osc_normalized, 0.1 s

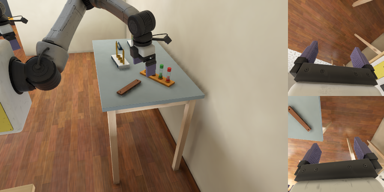R 37 -604 306, 9 -12 -99, -96 -27 -6, 94. L 449 -20 269, -2 -14 -99, -90 -43 8, 94. Base. Camera -632 -416 658, 78 -23 -58, -25 -97 5

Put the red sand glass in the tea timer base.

[0.000, 0.000, 0.000, 0.000, 0.000, 0.000, -1.00, 0.000, 0.000, 0.000, 0.000, 0.000, 0.000, -1.00, 0.001, -0.077, -0.049]
